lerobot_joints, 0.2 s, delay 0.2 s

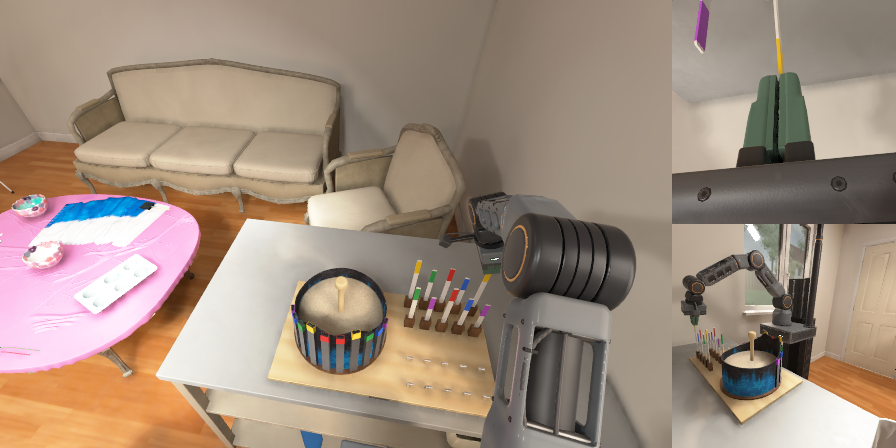R joints 7 41 84 -23 55 -84, 588 -121 979, 1 -32 -95, 100 1 1, 1. Torso joints 538. Base. Camera 23 180 1574, 74 12 -66, 16 -99 0
{"j1.pos": 6.5, "j2.pos": 40.6, "j3.pos": 83.6, "j4.pos": -22.8, "j5.pos": 55.2, "j6.pos": -83.9, "grip.pos": 1, "t1.pos": 538.0, "forward.pos": 0.0, "left.pos": 0.0, "turn_left.pos": 0.0}

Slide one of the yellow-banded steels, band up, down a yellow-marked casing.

{"j1.pos": 6.4, "j2.pos": 34.9, "j3.pos": 80.9, "j4.pos": -20.9, "j5.pos": 62.9, "j6.pos": -87.8, "grip.pos": 0, "t1.pos": 538.0, "forward.pos": 0.0, "left.pos": 0.0, "turn_left.pos": 0.0}
